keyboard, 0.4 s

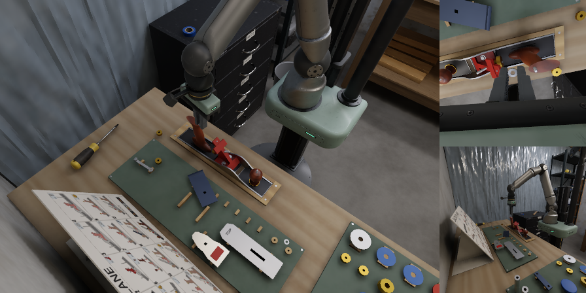R -38 648 539, 0 100 0, -67 0 74, 13. Base. Camera 1639, 2 82 57, 100 -3 0

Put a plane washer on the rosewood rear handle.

> a13 f19 w38 q8 x3
